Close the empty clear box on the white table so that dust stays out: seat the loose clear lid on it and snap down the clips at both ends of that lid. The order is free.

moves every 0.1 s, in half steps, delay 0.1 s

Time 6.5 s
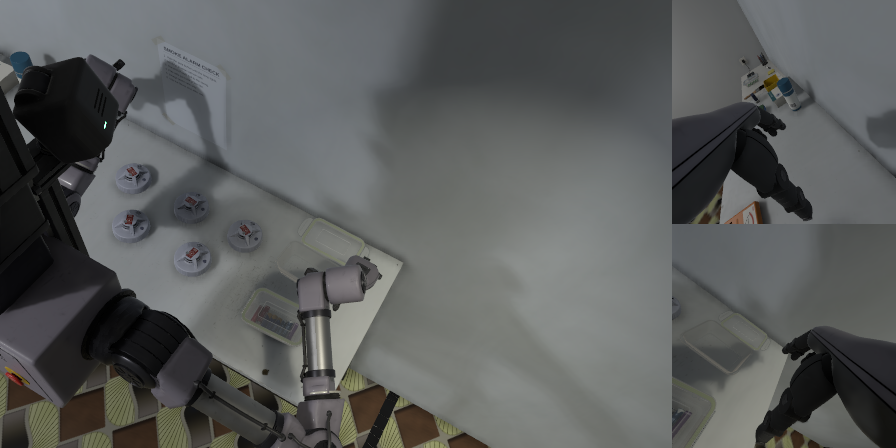C555 R554795409500600500547500588096t515488623i526605624m505606625r484606622l460602603e530767308 L381793534507599512587500451096t515512623i526395624m505394625r484394622l460398603e381789449

hold
Lm500502500
Lm500519499r501511501l500502501
Lm500544485r504542494l505524507
Lm500554462r505563467l511553495
Li500501500m500540457r503549448l512559467
Lm500516470r501520458l507536454
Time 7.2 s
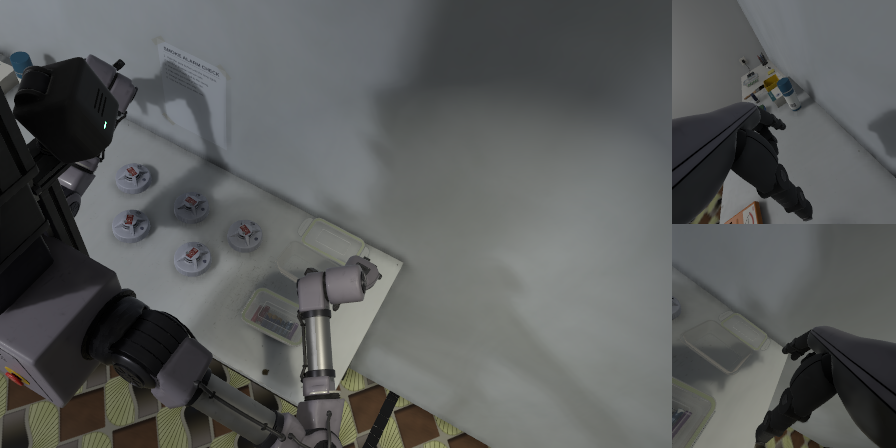C555 R554795409500600500547500588096t515488623i526605624m505606625r484606622l460602603e530767308 L381793534507599512587500451076t515512623i526395624m505448598r489451601l469441605e381789449

Lm500504488r500503480l501509467
Li500499500m500501494r500501493l499499486
Lm500500496r500500495l500499494
Rm500498500 Lm500500497
Rm500481499r501490501l500498501
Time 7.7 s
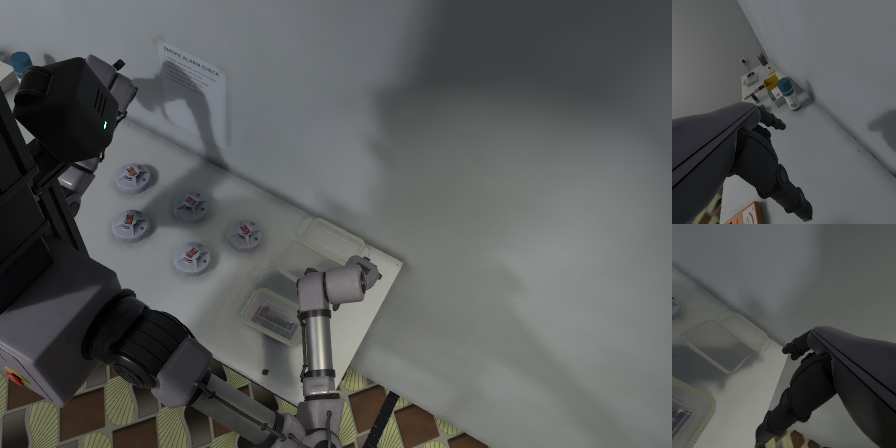C555 R554795409500600500547500588096t515488623i526605624m505606625r484606622l460602603e530767308 L381793534507599512587500451072t515512623i526395624m505456575r489460567l473462561e381789449

Rm500456485r504458494l505476507
Rm500446462r505437467l511447495
Ri500499500m500460457r503451447l512441467
Rm500483470r501480458l507464454
Rm500496488r500497478l501491467
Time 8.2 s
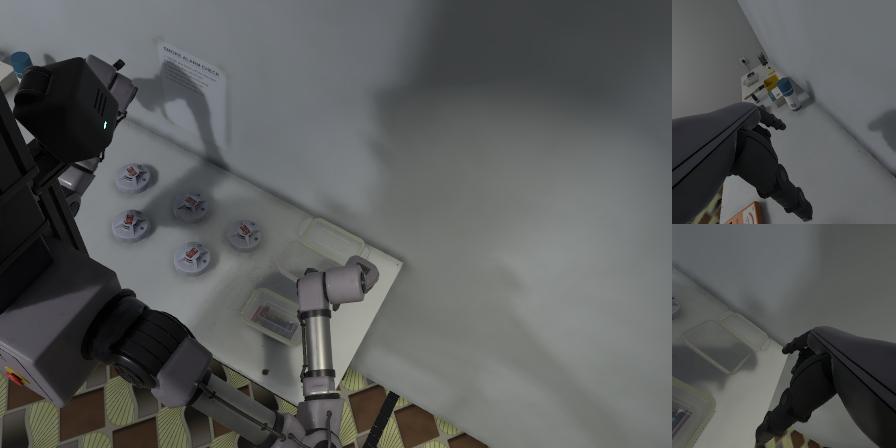C555 R554795409500600500547500588072t515488623i526604625m505545585r489540579l473539585e530767308 L381793534507599512587500451072t515512623i526395625m505457575r489460566l473462560e381789449

Ri500501500m500499494r500500492l499501486
Ri500499501m500500495l500501494
R495504510503502503500t500503501i499492501m500500497 L512504495500506497500t500497501i500504501
R485508526504502507500t500507501i499488501 L529510488502516493500t500493501i499507501
R474514543505504512500t500510501i499488500 L544516481501526489500t500490501i499509501
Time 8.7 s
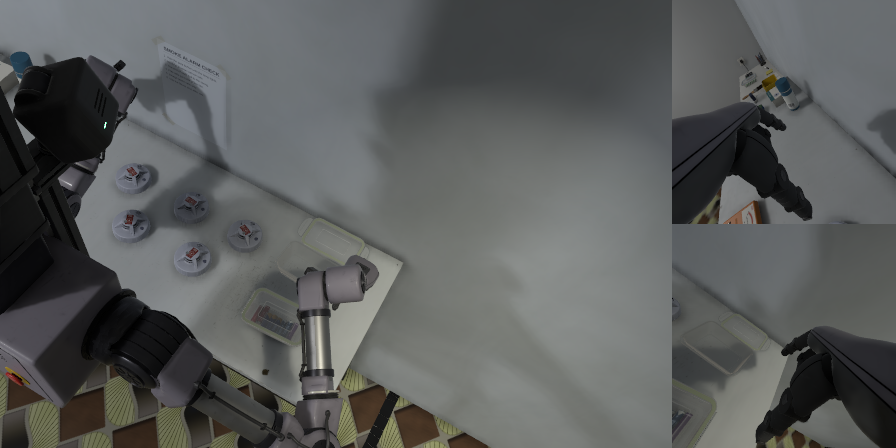C555 R553795410499600501548500588067t515489624i525599626m505543575r489540566l473538560e530769309 L383793533509599512586499449068t515511624i526398625m505457575r489460566l473462560e381789449

R470516552506504513500t500511501i499490500 L551516477502530487500t500489500i499509500
R467518554507504515500t500510500i499490500 L557518478501532486500t500490500i499510500
R469518553506504516500t500510500i499490500 L560520475503532485500t500490500i499510500
R467516554506504516500t500511500i499489500 L559520476503532485500t500490500i499510500
R469516556506504513500t500511500i499489500 L557518478503532485500t500489500i499510500
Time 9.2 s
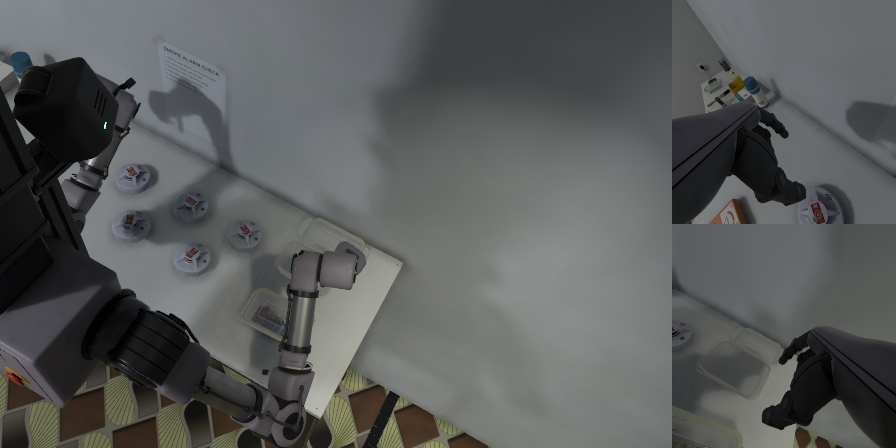C555 R545800423485599506551502586041t515506625i524581626m505543575r489540566l473538560e516793331 L398798528523597510569491428044t515494624i524414626m505457575r489460566l473462560e384795441

R469518556506506513500t500510500i499489500 L559520476501534486500t500489500i499511500
R467518554507506515500t500509500i500495500 L559520476503534485500t500490500i499511500
R469518553507504515500t500508500i500495500 L559520476503532485500t500492500i499511500
R470518552507504515500t500509500 L559520476501532486500t500492500i500506500
R470518554507506515500t500499500i500496500m500500499l500500499 L559518476501532486500t500502500i500503499m500500499
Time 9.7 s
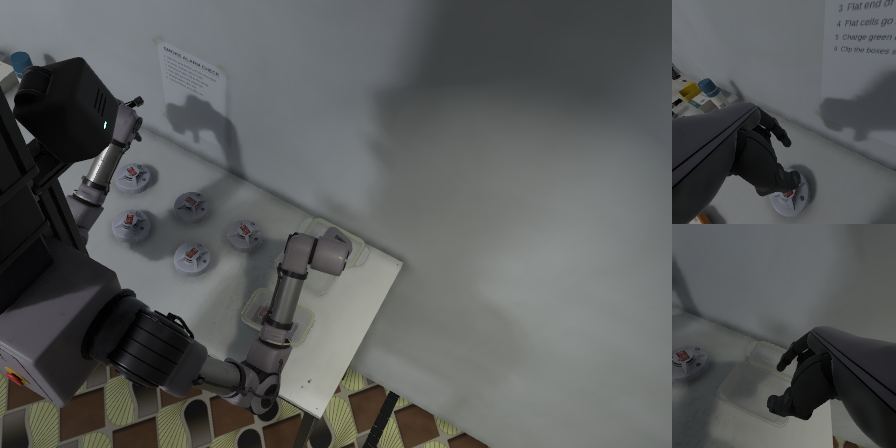C555 R536804437473595513554504584020t515521625i522569626m505543575r489540566l473538560e503802350 L413803522536593503543486411020t515479624i522431626m505457575r489460566l473462560e387799433

R469518556507506515500t500499500r500500499 L558520479501532483500t500501500i500503499r500500499l500500499
R467518554507504515500t500503500i500499500m500501500r500500501 L557520478501532483500t500499500i500501500r500501500
R469518553507504515500t500503499i500499499m500500499r500500499 L557520478503532485500t500495500r500500501
R469516553507506515500t500503499 L559520476503532485500t500498500r500500501
R467518554507506515500t500502500i500501500m500500501r500500501l500500501 L560520478503534485500t500499500i500502500r500499499
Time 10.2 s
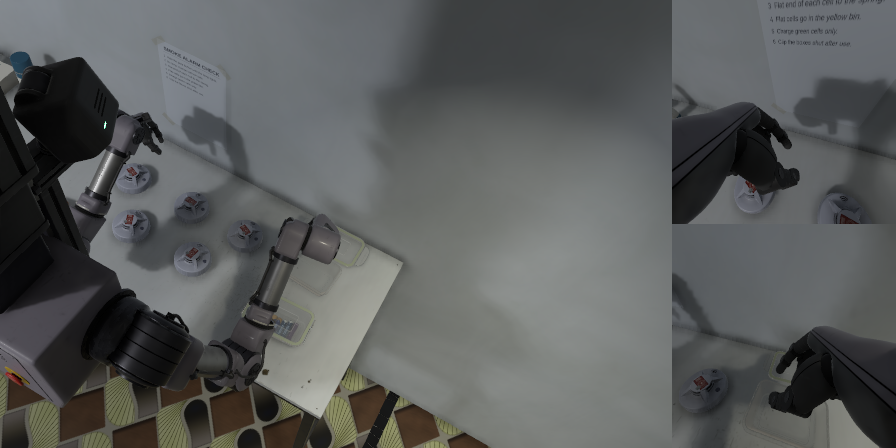C555 R527808452461590520557506582015t515524624i522565625m505544573r489540566l473538559e492804363 L429808515548588493514484402016t515476624i522433626m505457574r489460566l473462559e389801427

R469518553507504515500m500500501r500500501 L558518479501532486500t500499500i500501500r500500499l500500501
R469518553507504515500 L558520479501532486500t500498500i500499500
R469516553507506515500 L560520478503532485500i500499500r500500501
R469518553507506515500 L558520479503532485500
R472518547506504513500 L551518480501528486500
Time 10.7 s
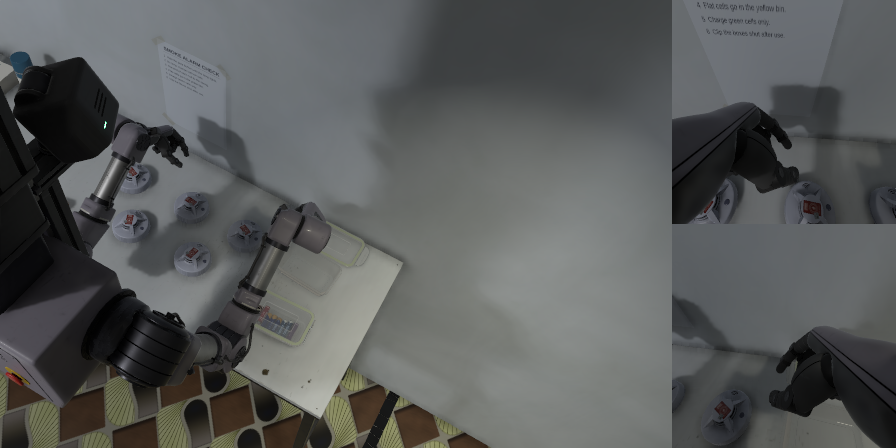C555 R519813466450582527559509580014t515526625i522566625m505544574r489540566l473538560e484803372 L445812509554582480484486402014t515474624i522433626m505457574r489460566l473462560e391802424

R479514537503504510500 L542514485501522489500
R484508524502502506500 L529510491501516492500
R490504513503502503500 L516506494
R497502505 L506502498500504497500
R500502503 L503500497500502500500
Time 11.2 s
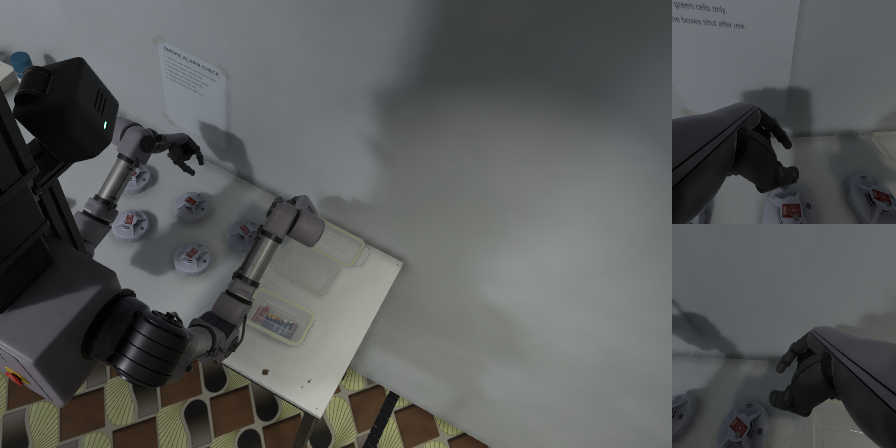C555 R514815473445578531560511579014t515526625i522566625m505544574r489540566l473538560e480802377 L453815506556578472468489406014t515474624i522433626m505457574r489460566l473462560e392802424

L500502500
hold
hold
hold
B500496500
B499487500
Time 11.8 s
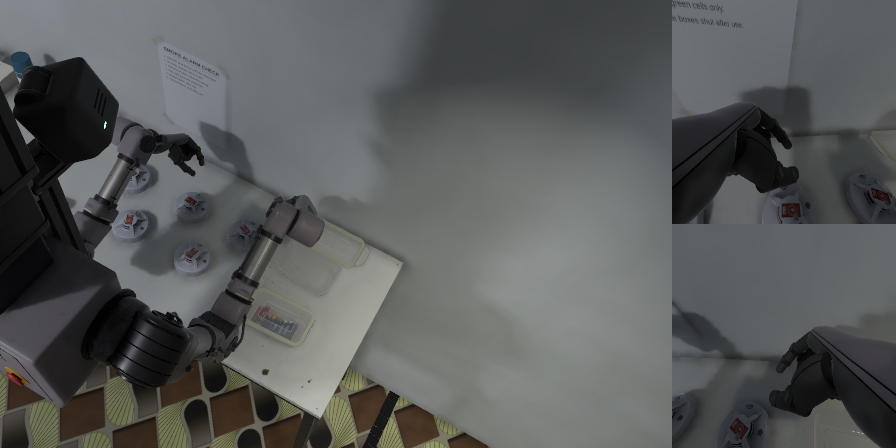C555 R514815473445578531560511579014t515526625i522566625m505544574r489540566l473538560e479802377 L453815506556578471467489406014t515474624i522433626m505457574r489460566l473462560e392802424

B497474500
B496461500
B495450500
B495440500
B494435499
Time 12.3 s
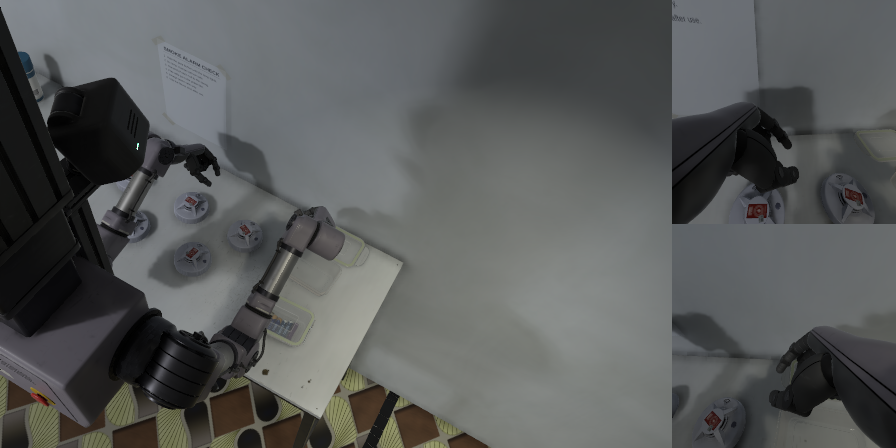C555 R528815464445578531560511579014t515526625i522566625m505544574r489540566l473538560e491802369 L467815497556578471467489406014t515474624i522433626m505457574r489460566l473462560e404802416

B494432499
B494433500
B494437500
L497498503 B495442500
B496452499
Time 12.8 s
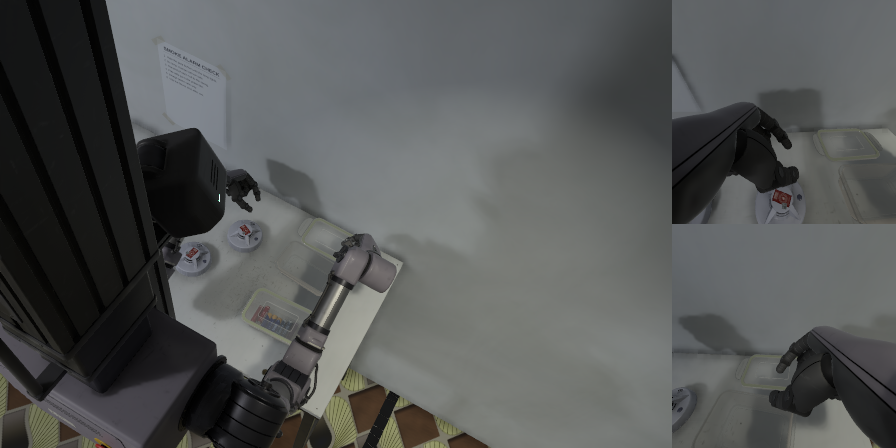C555 R557815445446578531560511579014t515526625i522566625m505544574r489540566l473538560e520802350 L496815478556578471467489406014t515474624i522433626m505457574r489460566l473462560e432802397

B497463500
B497476500
B499489500
R496500501
hold
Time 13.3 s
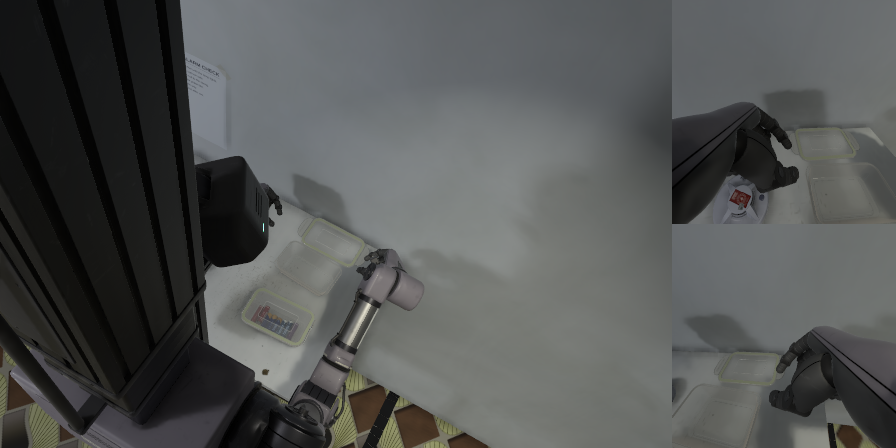C555 R569815437446578531561511579014t515526625i522566625m505544574r489540566l473538560e534802341 L508815469556578471467489406014t515474624i522433626m505457574r489460566l473462560e447802388

hold
hold
hold
hold
R511518519499500498500 L516518515503500503500
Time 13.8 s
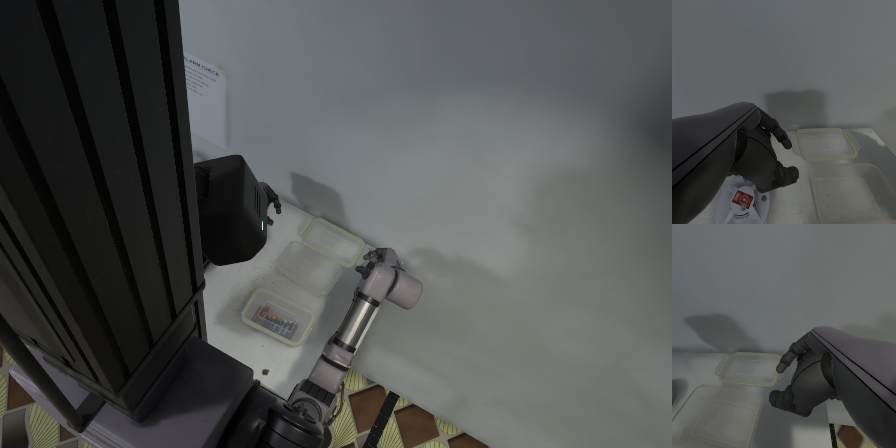C555 R569815437446578531561511579014t515526625i522566625m505544574r489540566l473538560e534802341 L508815470556578471467489406014t515474624i522433626m505457574r489460566l473462560e446802388

R522538539498500494500 L534538534502500506500
R533554554496500493500 L546554548504500507500
R535566560495500491500 L550566552505500509500
R535578560495500491500 L549578551506500508500
R535586560497500490500 L550584552506500508500
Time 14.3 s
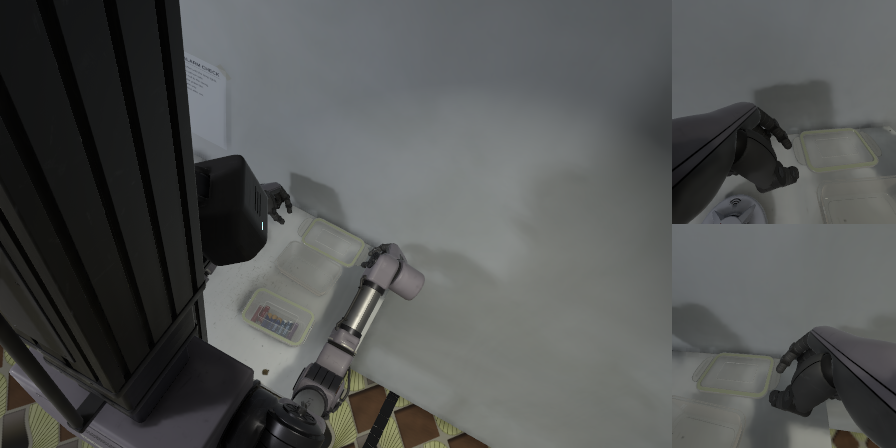C555 R575827448449581528561511579014t515526625i522566625m505544574r489540566l473538560e537797348 L517827480551581473467489406014t515474624i522433626m505457574r489460566l473462560e452796394

R530574551498502491500 L540574544505498506500
R521558537496502493500 L530558532505498506500
R513538521 L518538518
R508524512 L511522509
L504510505
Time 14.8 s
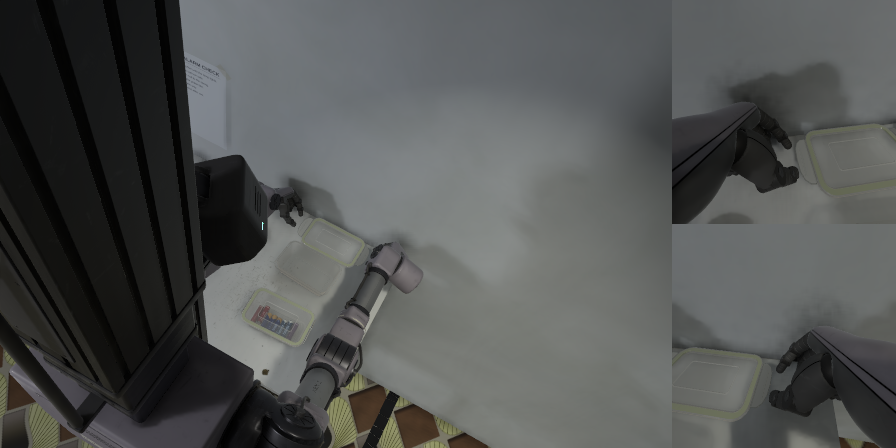C555 R581842458453584526561510579014t515526625i522566625m505544574r489540566l473538560e543786360 L525842489547584475468491406014t515474624i522433626m505457574r489460566l473462560e458785405

hold
hold
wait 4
R500500503
hold
hold
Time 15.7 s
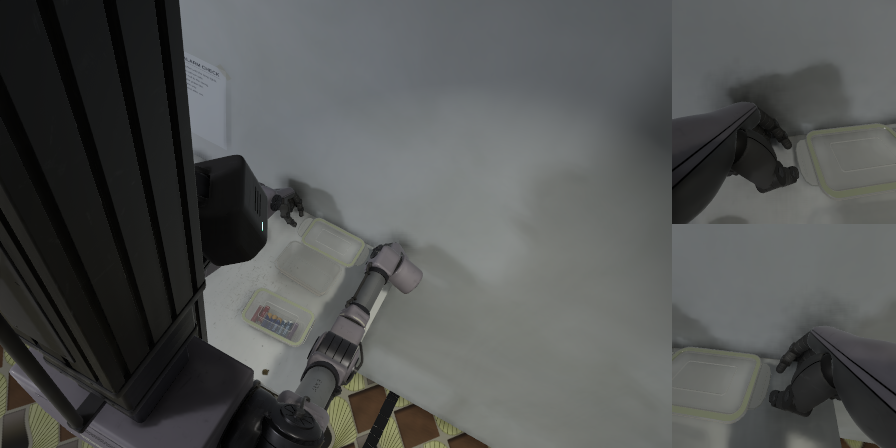C555 R582843458454585526561509578014t515526625i522566625m505544574r489540566l473538560e543785361 L525843489548585476468491406014t515474624i522433626m505457574r489460566l473462560e459784406

hold
hold
R497512500 L502510499501500502500
R494522502 L503520497
R493522504 L505522496
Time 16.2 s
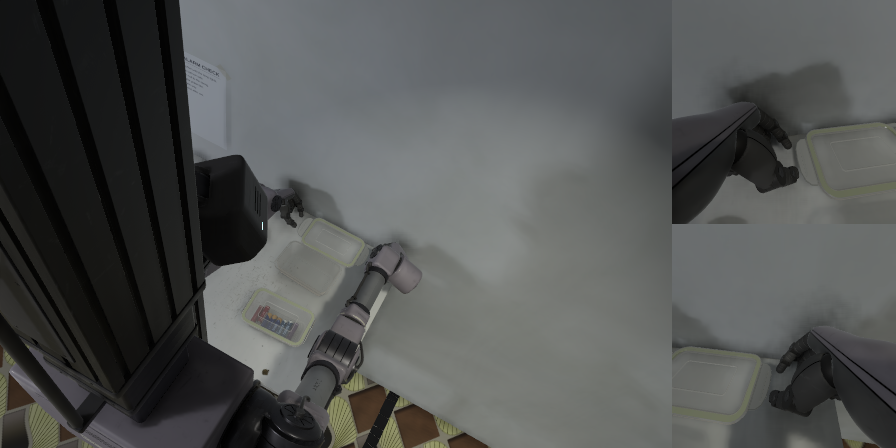C555 R581845458454585526561509578014t515526625i522566625m505544574r489540566l473538560e543784361 L526845489547585476468491406014t515474624i522433626m505457574r489460566l473462560e459784406

R494514505500500497500 L506514498
R493506504 L507506496
R493504504500500500500 L507502496
R494502502502500506500 L505502496496500495500
R496500501506500510500 L503500497494500490500
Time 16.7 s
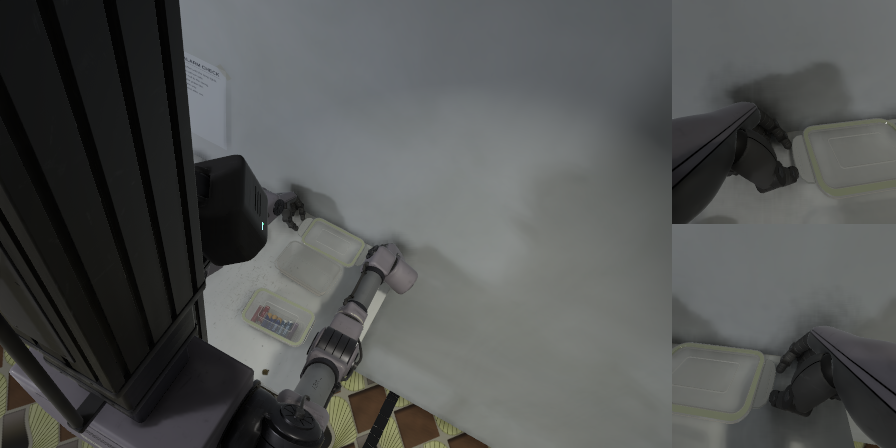C555 R580847460454585526561509578014t515526624i522566625m505544574r489540566l473538560e543783363 L527847488547585476468491406014t515474624i522433626m505457574r489460566l473462560e460782407

R497498500509500513500 L500496497491500487500
R497490500510502518500 L502490499491500484500
R498472501510500518500 L500472500490500482500
R499454498509500516500 L499454498491500484500
R496436495506500510500 L498436494494500490500
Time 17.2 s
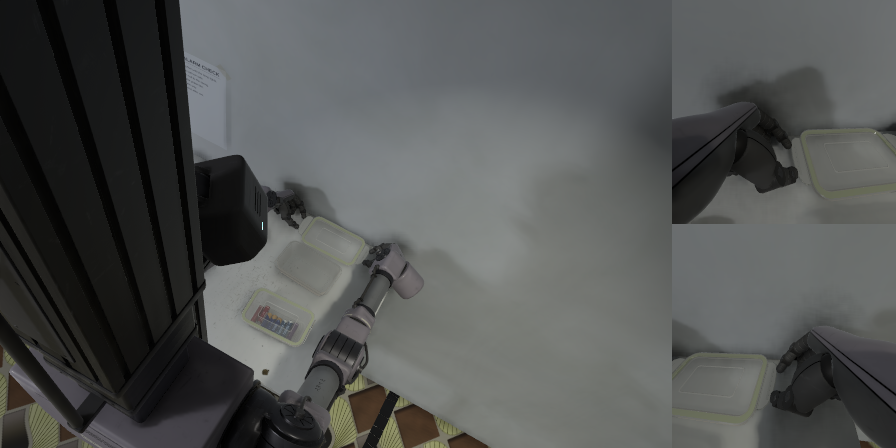C555 R579843460443576532560511579014t514526624i522567626m505544574r489540566l473538560e546783361 L527843488558576470467488406014t514474624i522433626m505457574r489460566l473462560e457783409

R490432488 L494432487
R481440474501502502500t502500500 L486440475499502498500
R473456462i500499500 L480454464t502500500
R476476468 L482476470
R485488486t502500500 L493488485
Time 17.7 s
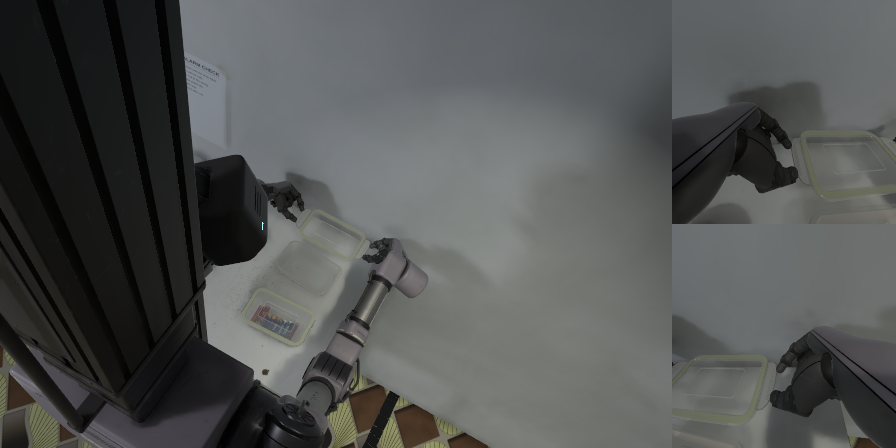C555 R576829454442574535561511578014t514526624i522567626m505544574r489540566l473538560e542793353 L524828482560574469466488407014t514474624i522433626m505457574r489460566l473462560e454791401

L500494497
Lt502500500i500501500
L502502496
hold
R498500501
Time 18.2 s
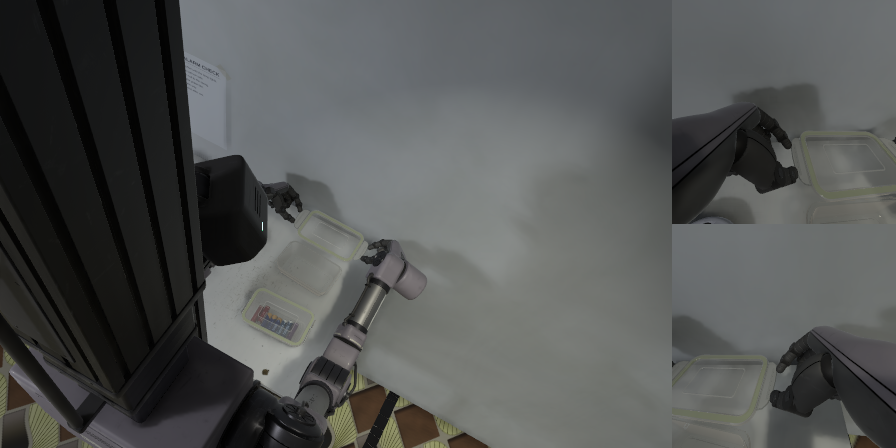C555 R575828453441573534561512579014t515526624i522567626m505544574r489540566l473538560e540795351 L523827482560574468466488407014t514474624i522433626m505457574r489460566l473462560e453793399

Rt502500500
R493500495 L499502493t503500501
R474500467500502500500 L483500467500502500500
R453502435500504500500 L462502437500504500500
R435510408498506501500t502499501i500498500 L447508414500506500500
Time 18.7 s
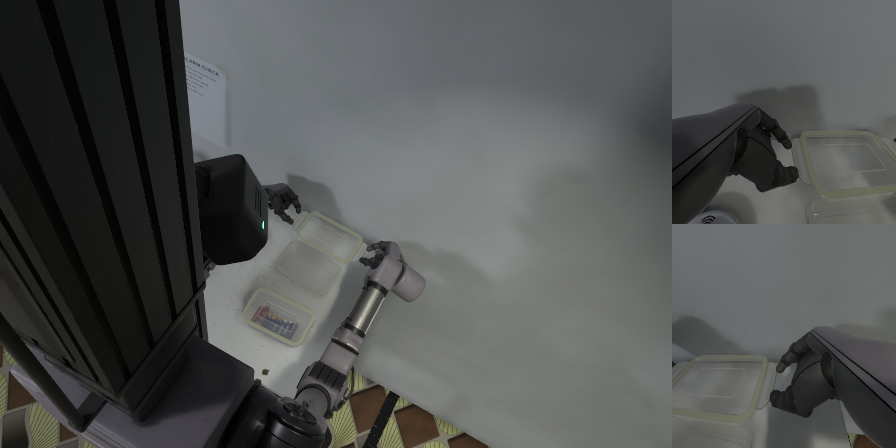C555 R573827449442574535561511578014t515527624i522567626m505544574r489540566l473538560e539797348 L521827478560574468465488407014t515474625i522433626m505457574r489460566l473462560e452795397

R434512407498506501500 L446512412t503500500
R446516425 L457514431499504498500
R464520452501502502500 L473520452497504500500
R482520476t503500500 L485520476
R494520490 L495518491t503500499
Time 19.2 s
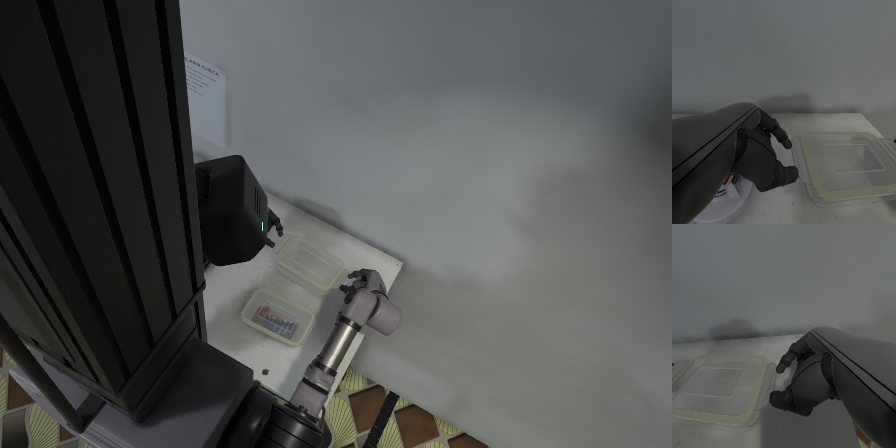C555 R561830431443574537564512576014t515526625i522566626m505544574r489540566l473538560e524808330 L510830462559574466462488408013t515473625i522433626m505457574r489460566l473462560e443805381

R500516500 L500514500
R501512502 L501512502
Rt501500500 L500508500500500500500t501501500
R503504497 L498504501
R507500496i500500499 L494498502
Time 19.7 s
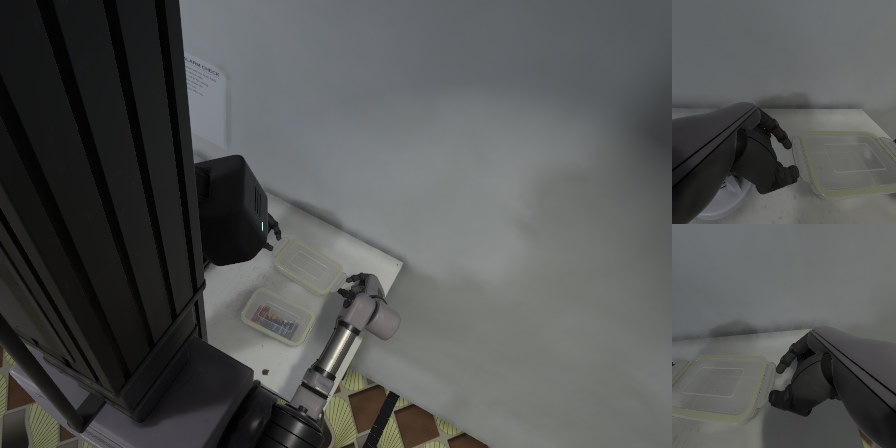C555 R560833430443573537564512576014t516526625i522566626m505544574r489540566l473538560e524809328 L509833461558573465461488409013t516474624i522434626m505457574r489460566l473462560e442806380

R507494496i500501500 L493494504t500503501i500498500
R501486502500494500500t499498500i500503500 L498486501502506499500t499502501
R491482508502486499500 L510482497503514500500
R476486521500484497500i500502500 L529486488501518502500t499500500
R461494528499484496500 L544494481503516503500
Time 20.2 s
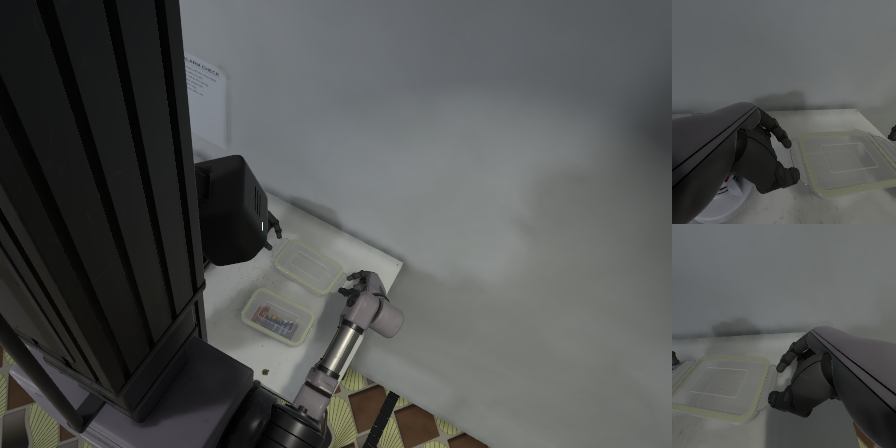C555 R560831430441573534560511580016t516524625i522568625m505544574r489540566l473538560e526809329 L510831461556574463456489411017t516476625i522432626m505457574r489460566l473462560e442806381

R464502526499486498500t499500500 L537504482501512502500
R478506514499488498500 L524506488501510502500
R494504505 L509506495500506500500
hold
hold
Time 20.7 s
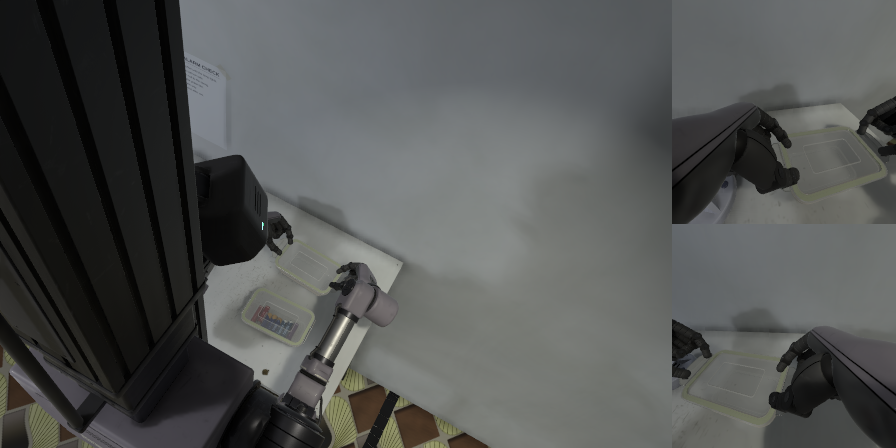C555 R554831434440575528552511585017t515524625i522568626m505544574r489540566l473538560e523807334 L516831457552575459448489415017t515476625i522432626m505457574r489460566l473462560e447804382

hold
hold
R500506500 L499506498
R501512502500500503500 L497514500
R501518502 L497518500
R501514502 L500514500
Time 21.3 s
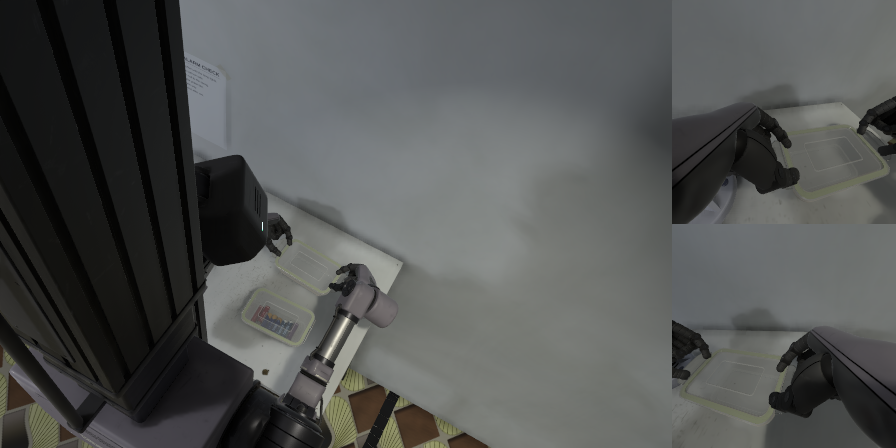C555 R554833434439574528552511585017t515524625i522568626m505544574r489540566l473538560e523807334 L516833457552575459448489415017t516476625i522432626m505457574r489460566l473462560e447804382

R497514500 L500512500i500499500
Lt499498500
Rt499503499
L499510496t498497499i500497500
R497508497499500498500t498502499i500504500 L499508496t498498499i501495500
R499498496498498494500 L497498497503502503500i500494500
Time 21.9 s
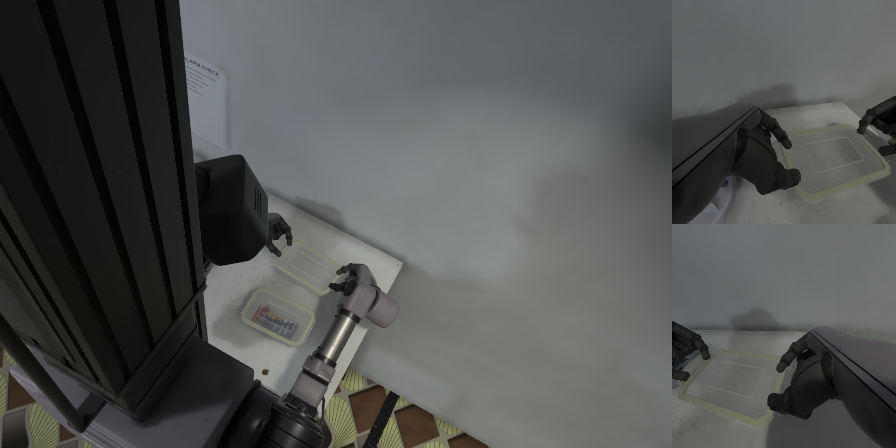C555 R554833435438574528552511585019t516522624i522568625m505544574r489540566l473538560e524807334 L516833458552574458448489415018t516478625i522433625m505457574r489460566l473462560e446804383

R501488492498494491500i500504501 L493488498507506505500t497499500
R508486475497490487500t498501500i500503501 L473486496511512509500i500495501
R512492458496484483500i500501500 L457490492513516512500t499501501i500499501
R512506461494480481500t501499501i500499500 L461504494515518514500t501501500i500502500
R509514477494480481500i500498500 L476514497515520514500
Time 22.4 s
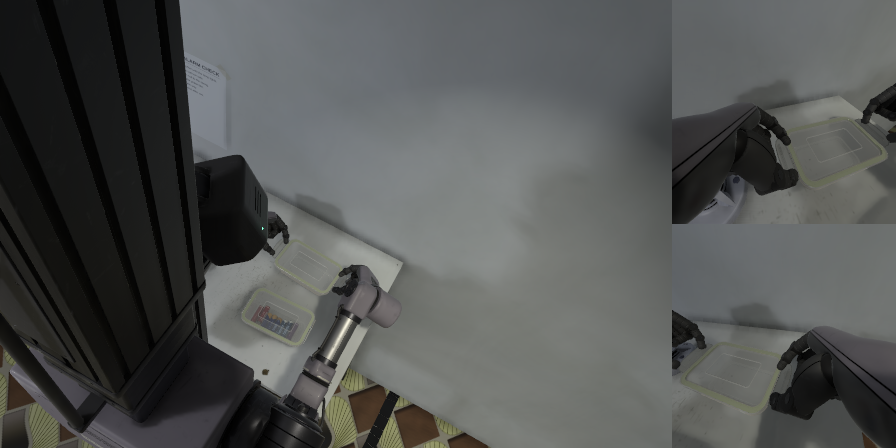C555 R555832430443579522547509588019t514524624i523572626m505544574r489540566l473538560e525808333 L511832457544580459442491419020t514477624i523426626m505457574r489460566l473462560e445804382

R508518494494480481500t501499500 L491518505515522514500
R504520499494480481500 L497520505513520512500i500501500
R498520501497486487500 L501522502511514509500
R495520504496492493500 L506520498507508505500
R491516505 L508516494
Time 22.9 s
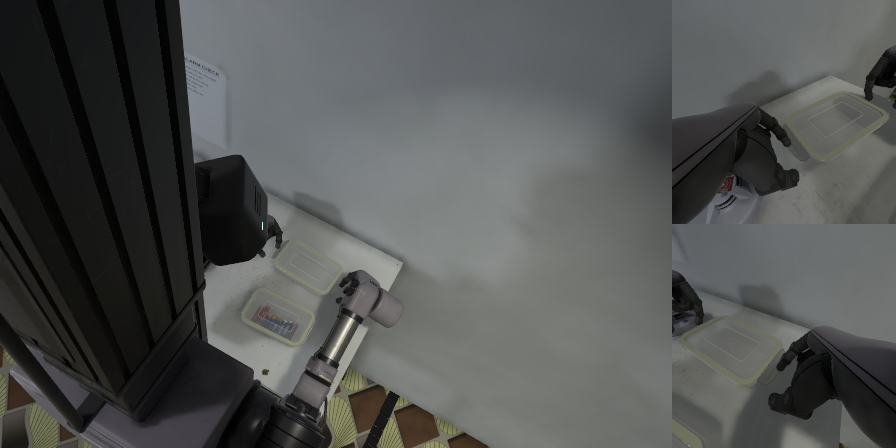C555 R557836426454588510533507594019t515523624i523570626m505544574r489540566l473538560e525807334 L507836457529588463431493428019t515477624i523430625m505457574r489460566l473462560e446803384

R488512508 L511512491
R485510505500500500500i500503500 L511510488
R484508503i500505500 L512508487i500496501
R486508502i501507501 L510508487
Li500493502
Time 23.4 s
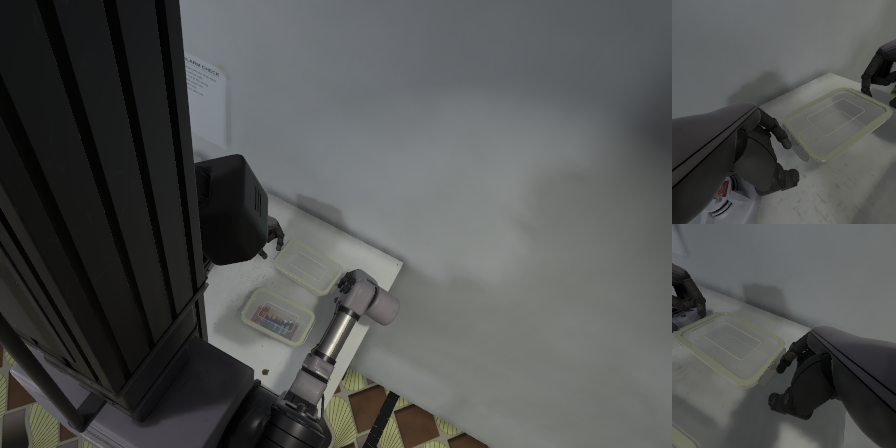C555 R556838428456589509532507594017t515523624i522566624m505544574r489540566l473538560e524807335 L509838457528589465430494429017t515477624i522434624m505457574r489460566l473462560e447803383

Ri501508502 Li500492502
hold
R494500502i501508501
Ri501508501 Li500493501
R496500501 L503500497
R505498496i501508502 L494498502i501492501
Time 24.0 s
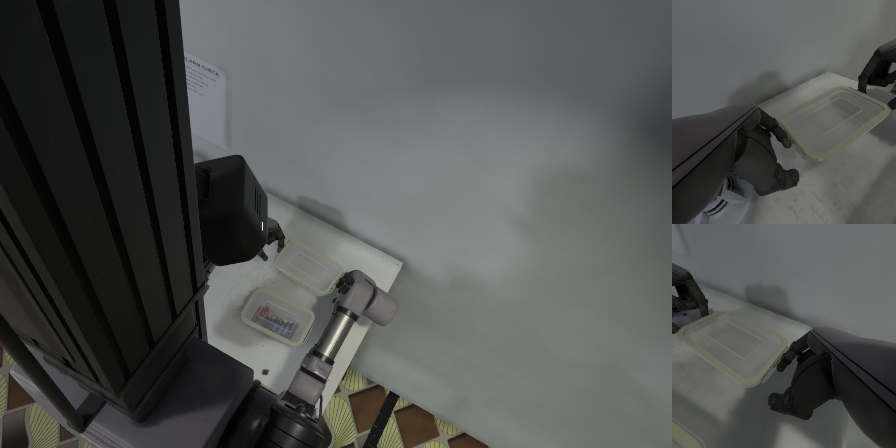C555 R556839427456589508532507594019t515523624i522569625m505544574r489540566l473538560e523807335 L509839456527589465430493429018t515477624i522432625m505457574r489460566l473462560e448803383

R515492490t500497500i501510502 L484492509499500498500t500501500i501491501
R522472486502508509500t500496500i501508501 L476472512493492495500t500504500i501491500
R524448482505516515500t500497500i500498499 L475448514488484489500t500502500i500501499
R523426481506520519500t500496500i500498499 L475426514485478486500t500505500i500501499
R521416482508522519500i500498499 L476416512487478485500t500504500
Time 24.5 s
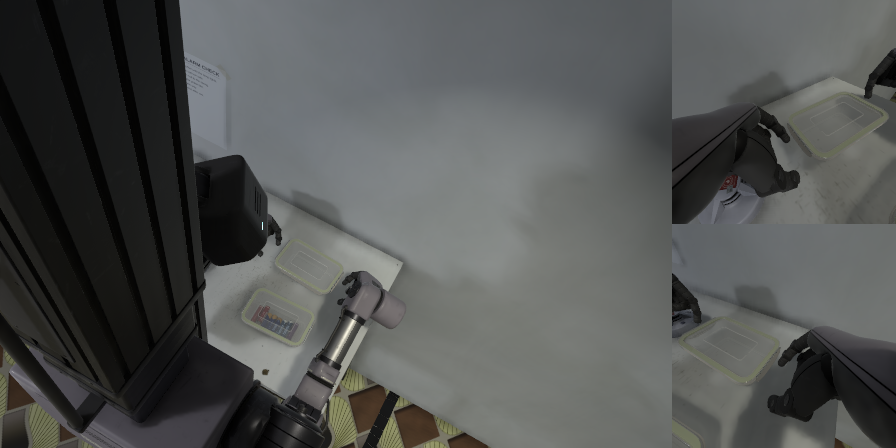C555 R559833425452587512536507593027t515520624i523579626m505544574r489540566l473538560e527807332 L505833458532587462433493426026t515480624i523422626m505457574r489460566l473462560e444804385

R517426489507520518500t500494500i500503500 L481426508488480486500t500506500i500497500
R509446492507516515500t500496500 L485448505490484488500
R505468493505510509500 L491470502494490492500
R502486496 L496486501
hold
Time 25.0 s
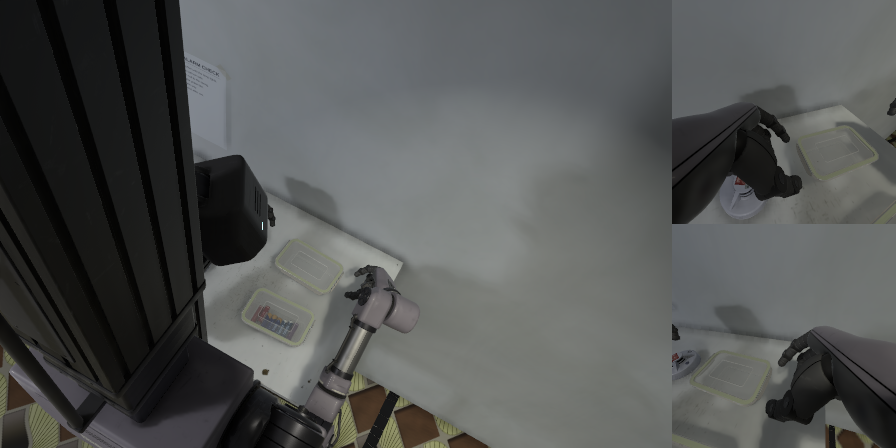C555 R562817422444579525549507587033t515514624i523579626m505544574r489540566l473538560e533808327 L501817460548579461445492417032t515486624i523421626m505457574r489460566l473462560e438805387

R501500502
L500500500
hold
hold
hold
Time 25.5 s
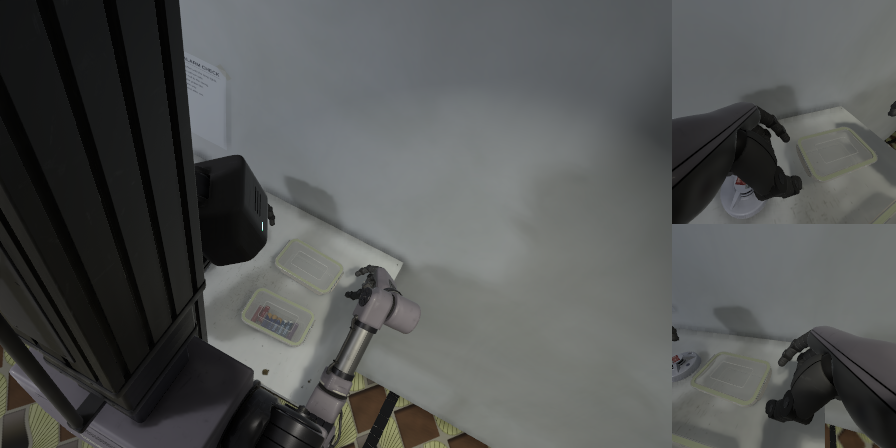C555 R563817422444579525550508586033t515514624i523579626m505544574r489540566l473538560e533808327 L501817460548579461445492417032t515486624i523421626m505457574r489460566l473462560e438805387

hold
hold
hold
hold
hold
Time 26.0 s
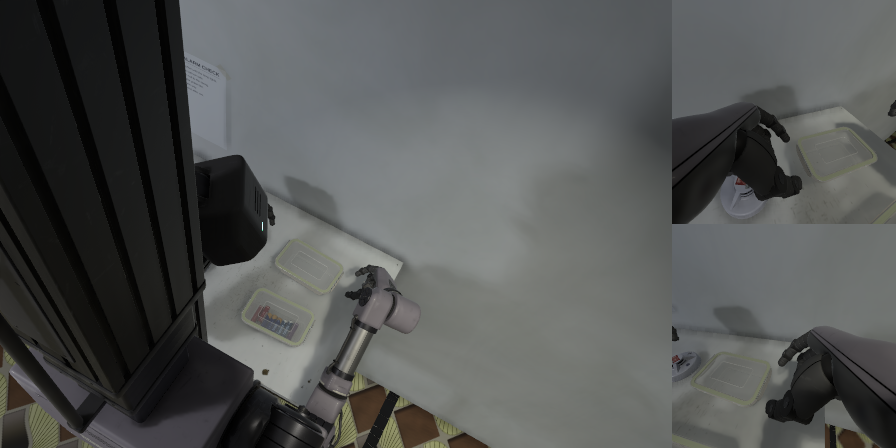C555 R563817422444579525550508586033t515514624i523579626m505544574r489540566l473538560e533808327 L501816460548579461445492417032t515486624i523421626m505457574r489460566l473462560e438805387

done
